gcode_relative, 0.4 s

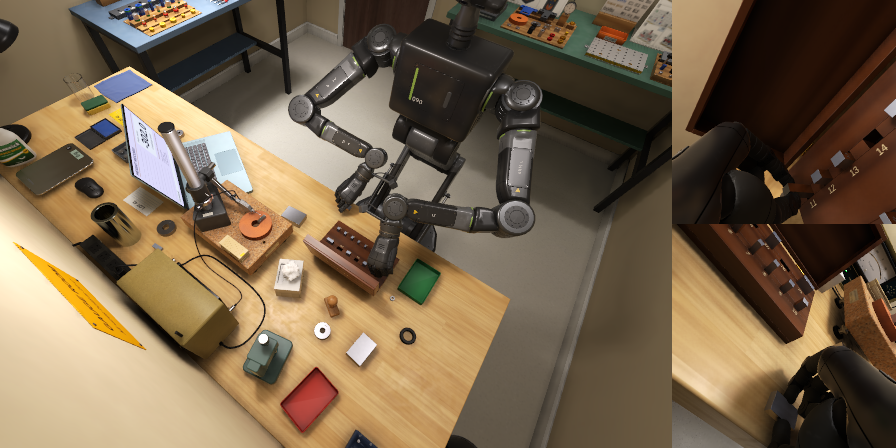R 350 -100 757, 6 -24 -97, 100 0 6, 7, tips 17 31 106, 18 62 108, 7 43 71, -9 40 63, -21 39 57. L 518 158 817, 0 34 -94, -100 -4 -2, 0, tips 16 -37 124, 17 -57 125, 7 -45 62, -10 -43 55, -22 -41 51. Base. Camera 943 254 1712, -45 -30 -84, -60 80 4

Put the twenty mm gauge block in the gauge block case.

T1 G91 G1 X0.1 Y0.0 Z21.6 A0.0 B0.0 C0.0 S4.1
T1 M100 (thumb) 0.0 -3.1 1.8
T1 M100 (index) 0.0 2.8 2.2
T1 M100 (middle) 0.1 0.1 -4.7
T1 M100 (ring) -0.9 0.1 -4.6
T1 M100 (little) -0.3 0.1 -2.9
T2 G91 G1 X0.1 Y-0.4 Z-0.9
